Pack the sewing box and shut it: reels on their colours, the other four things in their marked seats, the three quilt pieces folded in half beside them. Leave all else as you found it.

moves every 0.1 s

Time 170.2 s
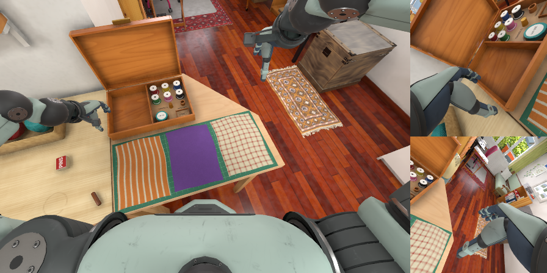C562 R541574345500600500499500600080t513490603i518589604m503590605r489590602e591514276 L408628335500600500506500400068t513501604i520421605m506420605r491467556e379571251 E500562

L460499470500488500500
L460500470499487500500
L461500469499487500500
L462501468500489501500
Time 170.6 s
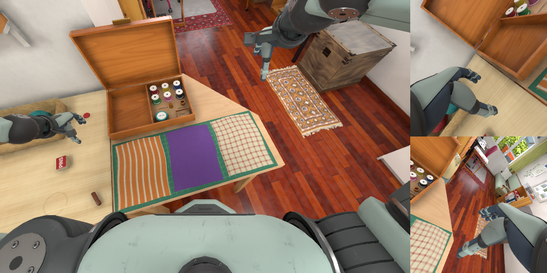C562 R541574345500600500499500600080t513490603i518589604m503590605r489590602e591514276 L390628322501600499525499403068t513501604i520421605m506420605r491467556e379569234 E500562

L464502467500492501500e505491464
L466504465500493500500e507491463
L469507464500493500500
L476512470500495500500
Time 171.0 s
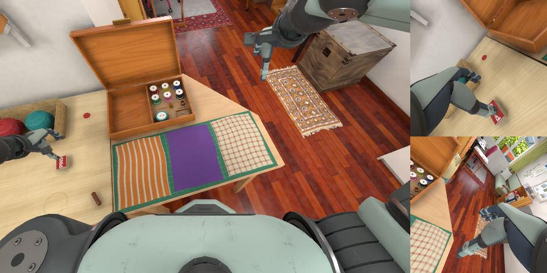C562 R541574345500600500499500600080t513490603i518589604m503590605r489590602e591514276 L375631307500600500536500407068t513501604i520421605m506420605r491467556e382567218 E500562

L483517477500496500500
L491519487
L498517495
L501510499
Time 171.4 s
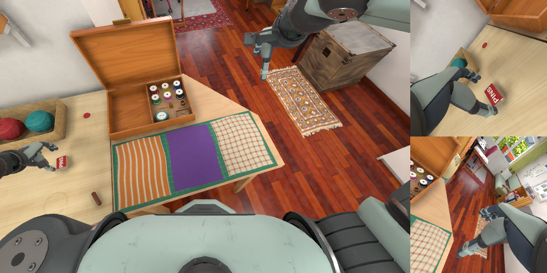C562 R541575345500600500499500600080t513490603i518589604m503590605r489590602e591514276 L370639301500600499539499408068t513501604i520421605m506420605r491467556e383567213 E500562

hold
hold
hold
hold
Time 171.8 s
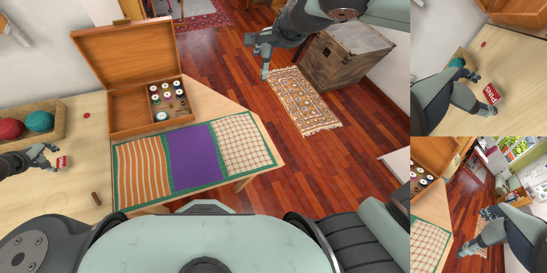C562 R541575345500600500499500600080t513490603i518589604m503590605r489590602e591514276 L370640301500600499539499408068t513501604i520421605m506420605r491467556e383567213 E500562

hold
hold
L501499500
hold
L501499500
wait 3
L501507499
L500516499
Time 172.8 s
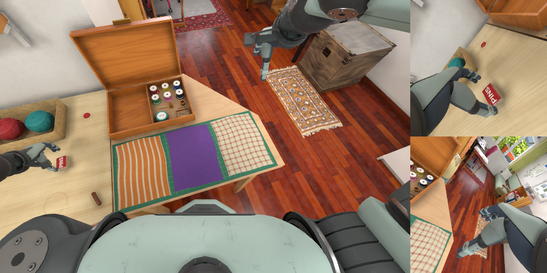C562 R541575345500600500499500600080t513490603i518589604m503590605r489590602e591514276 L371641302500600500539500408068t513501604i520421605m506420605r491467556e383567214 E500562

L500520499501499500500
L500518499
L500511499
L500503499500500501500
